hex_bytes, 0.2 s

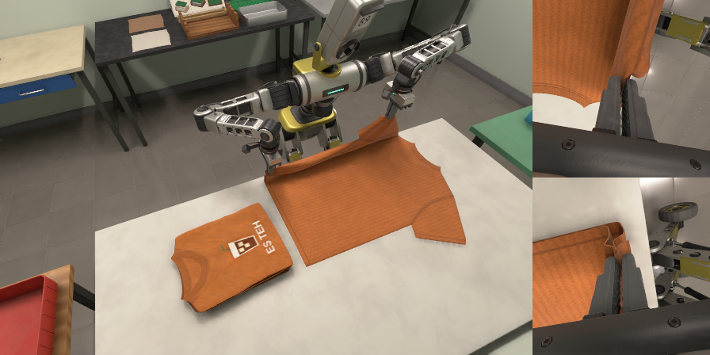R -19 832 716, -2 100 5, -37 -5 93, 5. L 456 725 890, -2 100 5, -37 -5 93, 4. Base. Camera 912, -3 78 63, 100 4 0

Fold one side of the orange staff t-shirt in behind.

8007C480977280D802F5C80374780C77F7F9800F60800800800
